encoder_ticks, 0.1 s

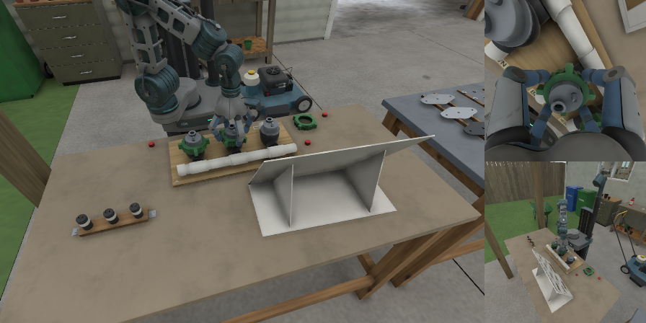R joints 26 -81 -4 133 0 52 137, 357 142 89, 0 0 -100, 15 -99 0, 81, tips 0 -50 157, 52 0 157, 0 50 157, -48 0 157. Torso joints 584. Base. Camera 1021 -12 647, -67 19 -72, 28 96 -1
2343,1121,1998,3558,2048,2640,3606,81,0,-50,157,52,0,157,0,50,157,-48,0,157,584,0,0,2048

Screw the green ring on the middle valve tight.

2339,1126,2005,3549,2048,2642,3594,66,0,-47,156,47,0,156,0,45,156,-43,0,156,584,0,0,2048
